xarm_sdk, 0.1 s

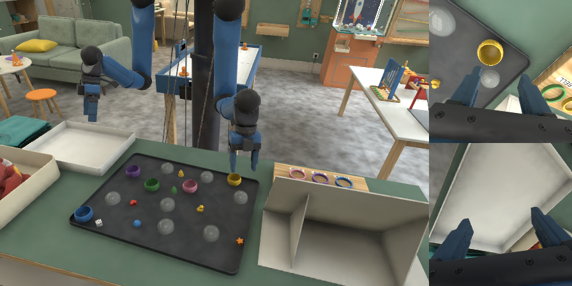R 478 -145 134, 31 5 -95, 40 90 18, 94. L 352 470 85, 12 12 -99, -65 76 1, 60. Base. Camera 994 745 625, -71 -44 -55, -55 84 4
right.set_servo_cartesian([478.0, -145.3, 134.3, 169.4, 14.8, 153.6])
right.set_gripper_position(850)
left.set_servo_cartesian([351.9, 469.6, 85.5, 179.3, 9.9, -139.4])
left.set_gripper_position(541)
base.move(0.0, 0.0, 0.0)

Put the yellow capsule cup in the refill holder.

right.set_servo_cartesian([478.0, -145.1, 134.2, 169.4, 14.8, 153.6])
left.set_servo_cartesian([358.1, 449.3, 70.1, 179.9, 10.0, -140.0])
base.move(0.1, 0.0, 0.0)
